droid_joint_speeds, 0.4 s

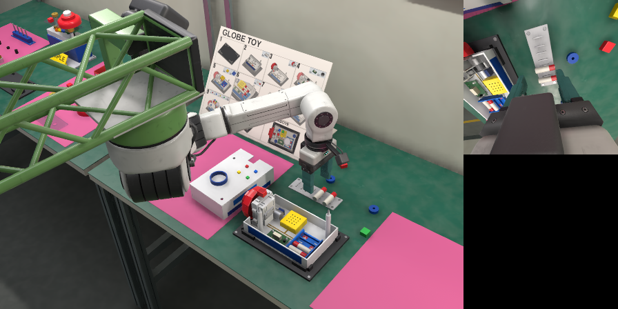R joints -58 60 82 90 -60 -97 -125, 807 71 63, -1 0 -100, 99 11 -1, 62. Torso joints 448. Base. Camera 25 -686 1068, 43 64 -64, 78 -62 -8

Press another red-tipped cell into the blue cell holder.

[0.03, -0.06, 0.00, -0.12, 0.06, 0.08, -0.06, 0.34, -0.001, 0.000, 0.000, 0.000]
